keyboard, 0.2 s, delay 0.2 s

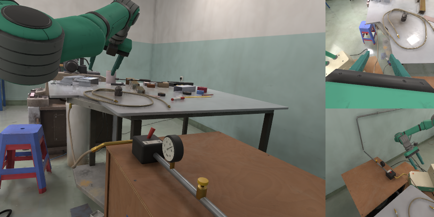R -239 49 883, -40 69 60, 90 20 37, 77. Camera 1021, 2 21 98, 100 -9 0

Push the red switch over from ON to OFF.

> d19 f7 s9 k2 e7 x52
